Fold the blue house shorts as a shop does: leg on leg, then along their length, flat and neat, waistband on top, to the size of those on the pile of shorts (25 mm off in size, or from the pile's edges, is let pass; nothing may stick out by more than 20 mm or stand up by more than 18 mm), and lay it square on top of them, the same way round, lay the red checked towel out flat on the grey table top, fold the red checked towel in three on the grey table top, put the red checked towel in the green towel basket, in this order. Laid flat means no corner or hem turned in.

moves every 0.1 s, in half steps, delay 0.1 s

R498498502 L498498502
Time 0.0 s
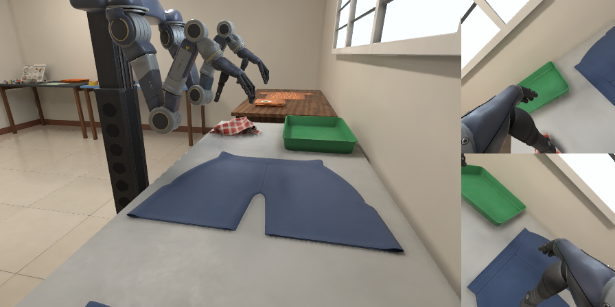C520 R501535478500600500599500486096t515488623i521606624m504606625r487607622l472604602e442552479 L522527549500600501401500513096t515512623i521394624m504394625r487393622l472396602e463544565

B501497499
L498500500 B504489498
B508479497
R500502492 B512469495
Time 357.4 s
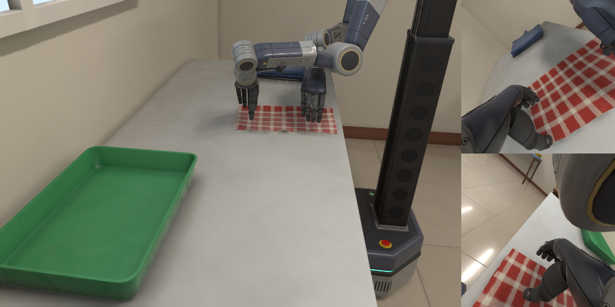C527 R574617555500600498483498402072t515503625i521590625m504590625r488591622l473591609e617575647 L522617559504600500490500400071t515496624i521410625m504410625r487410622l472408608e588572549

R502486536500518500500t500504500i500495500m500495500 L500488504502496500500i500506500m500505500r500505500l500505501
R502486540502518500500t500504500m500497500r500497500 L500486504502496500500t500496500i500502500m500501500
R502486542502520500500t500505500i500497500 L502486504500496500500t500491500i500505500m500503500
R502486544502522500500t500502500i500499500 L500486504500494500500t500500501i500501500m500501500
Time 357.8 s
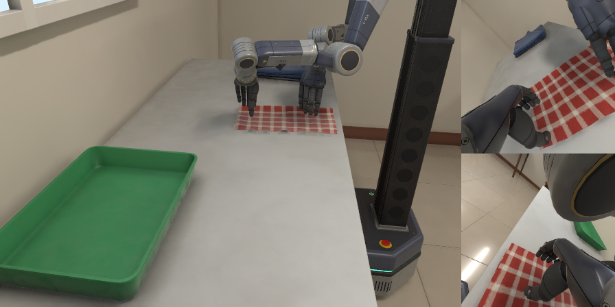C527 R574614563500600498469498405061t516508625i521585625m504585625r488585622l473587609e622578653 L522615560504600501493501400058t515489624i521416625m504414625r487414622l472413609e588572549

R502486546502522500500t500505500i500496500m500498500 L500486506502494500500t500502500m500501500
R502484548500524500500t499500500i500501500m501500500 L500484506502496500500i500498500
R502484550500526500500i500501500m500501500 L500484508502494500500
R500484550502526500500m500501500 L498484508502494500500t500501500
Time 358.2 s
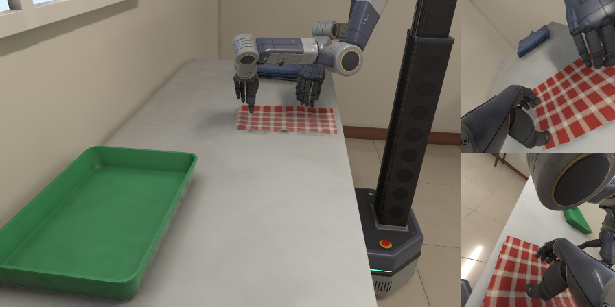C527 R574611574500600498451498413058t515511625i521584625m504584625r488585622l473587609e627580660 L521611561504600502498502400060t515490624i521416625m504415625r487414622l472413609e588572549

R500486552502526500500 L498486510502494500500
R500486552502528500500t500499500 L498484510502494500500
R500488554502530498500 L500484512500494500500
R500488554502530498500 L500484512500494502500
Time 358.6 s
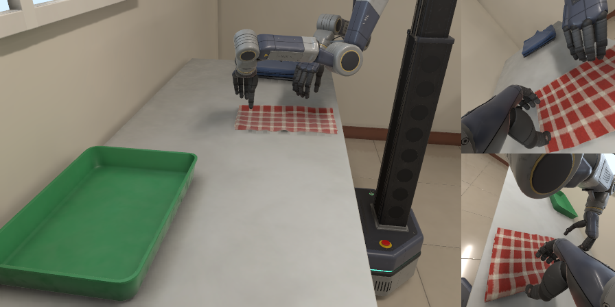C527 R573608586500600499433500425060t515510625i521584625m504585625r488585622l473587609e633581666 L520608563504600503502503400060t515491624i521416625m504415625r487414622l472413609e588572550

R498490554500532500500 L500486514502492500500
R498490554500532500500 L498488514502492500500
R498490556500532500500 L498488516502492500500
R496490556500534500500 L498488516502492500500
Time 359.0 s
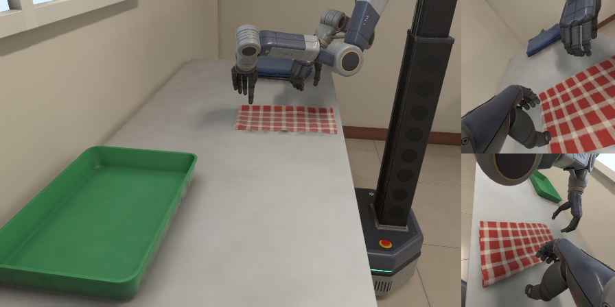C527 R572606598500600499417500444060t515509625i521584625m504585625r488585622l473587609e638580672 L520606566503600505508505400060t515491624i521416625m504415625r487414622l472413609e589573551

R496490556500534500500 L498490518500488500500
R496490558500534500500 L498490520500484500500
R496490558500534500500 L498490524500484500500
R494490556500534500500 L500490528498484500500
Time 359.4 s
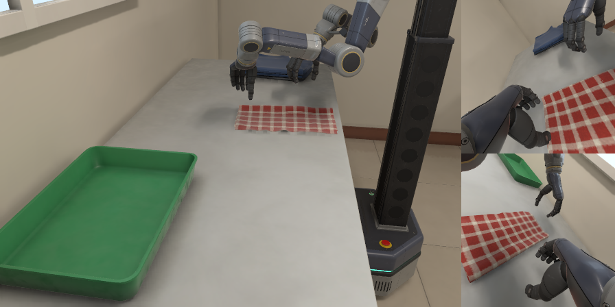C527 R571604610500600498405499468060t515509625i521584625m504585625r488585622l473587609e642580677 L519604570503600506519505402060t515491624i521416625m504415625r487414622l472413609e590574553

R494490554500534500500 L500490532498484500500
R494492554500534500500 L498490534498484500500
R494492552500534500500 L498492536498484500500
R492492552500534500500 L500490538500484500500
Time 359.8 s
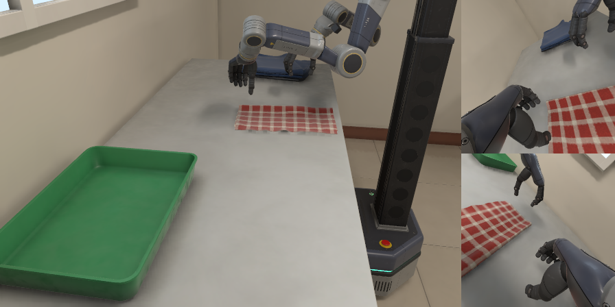C527 R569602622500600498400499494060t515509625i521584625m504585625r488585622l473587609e645579679 L518602578503600504531503405060t515491624i521416625m504415625r487414622l472413609e593575556

R492492552500532500500 L500490540500484500500
R492492550500532500500 L498492542498484500500
R490492548502532500500 L500494544500484500500
R490494546500532500500 L500494546500484500500
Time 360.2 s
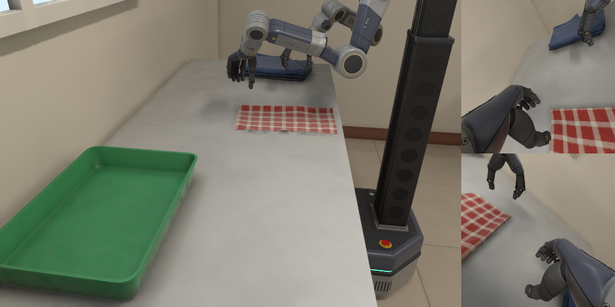C527 R566600634499600498402500520060t515509625i521584625m504585625r488585622l473587609e646579679 L517600587502600504543503410060t515491624i521416625m504415625r487414622l472413609e596576559

R492496544500530500500 L500494546500486498500
R492496542500530500500 L500494546498486500500
R490496540500530500500 L500494546498486500500
R490496538500528500500 L500494546500486500500
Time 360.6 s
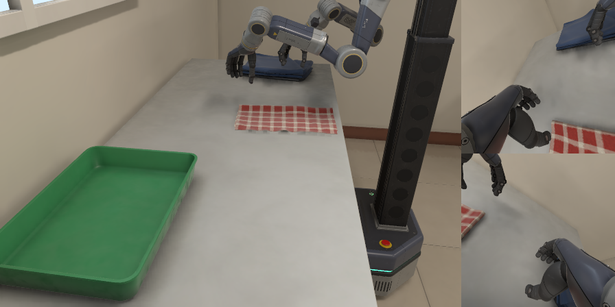C527 R564599643499600497409500542060t515509625i521584625m504585625r488585622l473587609e646579677 L517599597503600503553501415060t515491624i521416625m504415625r487414622l472413609e596577561

R490496536500526500500 L500496544500488500500
R492496534500524500500 L500496544500488500500
R492498532500524500500 L500496542500488500500
R492498530500522500500 L500498540498490500500
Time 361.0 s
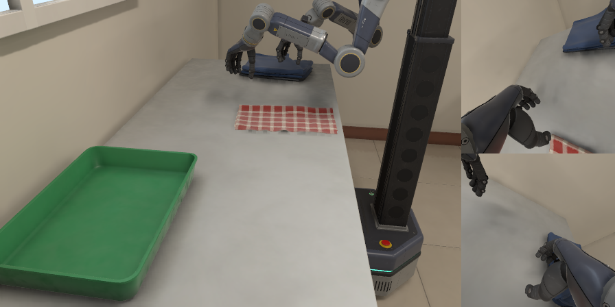C527 R561599651498600497419500559060t515509625i521584625m504585625r488585622l473587609e645580675 L516599607503600503561501421060t515491624i521416625m504415625r487414622l472413609e596577563

R492498528500520500500 L500498538498490500500
R492498526500520502500 L502498536500490500500
R492498522500518502500 L502498532500492500500
R494498518500516500500 L500498528500494500500
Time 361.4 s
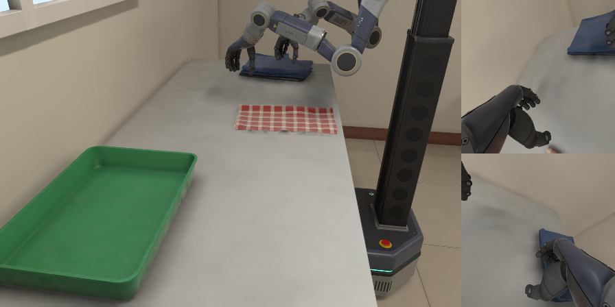C527 R559598657497600497429500571060t515509625i521584625m504585625r488585622l473587609e643580673 L516599615503600502566500425060t515491624i521416625m504415625r487414622l472413609e595577565

R498498510 L500498516500496500500
R500500504
hold
hold
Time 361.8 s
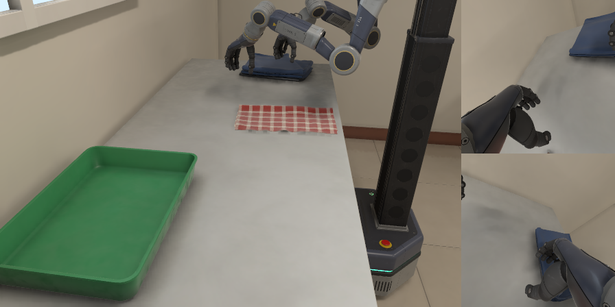C527 R558598658497600497432500573060t515509625i521584625m504585625r488585622l473587609e642580672 L516598617503600502568500426060t515491624i521416625m504415625r487414622l472413609e595576566

hold
hold
hold
L502500498
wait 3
B500501499
B498506495
